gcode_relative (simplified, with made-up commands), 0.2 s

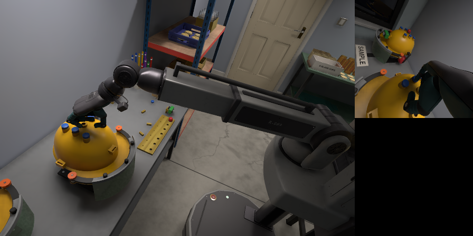R 758 324 294, 4 2 -100, 79 61 5, 15, tips 17 24 104, 17 72 106, 6 36 86, -8 31 77, -18 32 69. Base. Camera 395 671 782, 18 -74 -65, -91 -38 18

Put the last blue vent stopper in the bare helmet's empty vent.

G91 G1 X5.6 Y-41.7 Z4.1 A0.0 B0.0 C-6.0 S15.1
